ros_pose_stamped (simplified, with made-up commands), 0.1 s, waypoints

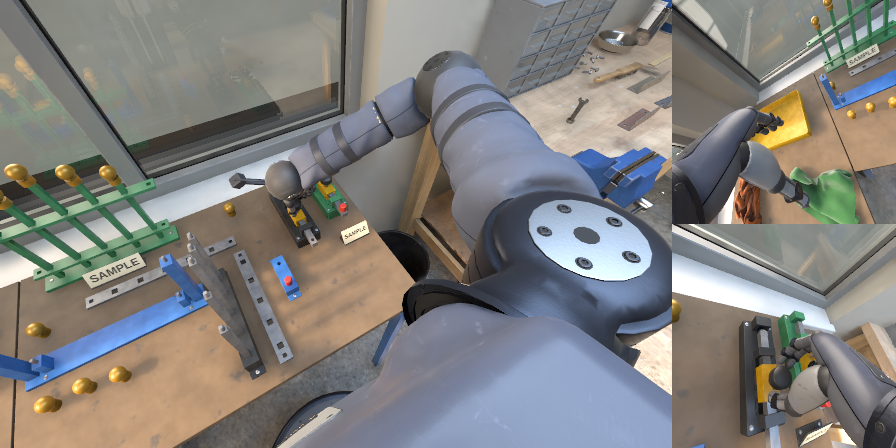R 547 -312 98, 0 0 -100, 70 -71 0, 41, tips 15 19 124, 24 74 125, 7 75 125, -10 40 66, -21 39 59. L 380 479 345, 0 0 -100, -100 0 0, 96, tips 15 12 123, 21 -106 124, 4 -106 125, -13 -107 122, -28 -104 102. Base. Head -42 54. Camera 104 -49 709, 43 -39 -81, -68 -74 0
right_pose: {position: {x: 0.5475, y: -0.3116, z: 0.0982}, orientation: {x: -0.925, y: -0.380, z: -0.001, w: 0.001}}
right_gripper: {position: 0.0410}
right_thumb: {thumb_x: 0.0150, thumb_y: 0.0188, thumb_z: 0.1244}
right_index: {index_x: 0.0241, index_y: 0.0743, index_z: 0.1252}
right_middle: {middle_x: 0.0066, middle_y: 0.0753, middle_z: 0.1254}
right_ring: {ring_x: -0.0100, ring_y: 0.0404, ring_z: 0.0660}
right_little: {little_x: -0.0211, little_y: 0.0389, little_z: 0.0592}
left_pose: {position: {x: 0.3795, y: 0.4788, z: 0.3447}, orientation: {x: 0.707, y: -0.707, z: 0.000, w: 0.001}}
left_gripper: {position: 0.0960}
left_thumb: {thumb_x: 0.0150, thumb_y: 0.0120, thumb_z: 0.1231}
left_index: {index_x: 0.0211, index_y: -0.1057, index_z: 0.1242}
left_middle: {middle_x: 0.0040, middle_y: -0.1062, middle_z: 0.1253}
left_ring: {ring_x: -0.0126, ring_y: -0.1069, ring_z: 0.1215}
left_little: {little_x: -0.0282, little_y: -0.1044, little_z: 0.1022}
base: {forward: 0.0000, left: 0.0000, turn_left: 0.000}
head: {pan: -0.741, tilt: 0.947}

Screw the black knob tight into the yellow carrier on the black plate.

right_pose: {position: {x: 0.5475, y: -0.3116, z: 0.0982}, orientation: {x: -0.848, y: -0.529, z: -0.002, w: 0.002}}
right_gripper: {position: 0.0408}
right_thumb: {thumb_x: 0.0141, thumb_y: 0.0182, thumb_z: 0.1244}
right_index: {index_x: 0.0240, index_y: 0.0751, index_z: 0.1252}
right_ring: {ring_x: -0.0100, ring_y: 0.0401, ring_z: 0.0654}
right_little: {little_x: -0.0215, little_y: 0.0390, little_z: 0.0577}
left_pose: {position: {x: 0.3796, y: 0.4784, z: 0.3448}, orientation: {x: 0.707, y: -0.707, z: 0.000, w: 0.000}}
base: {forward: -0.0002, left: 0.0000, turn_left: 0.000}
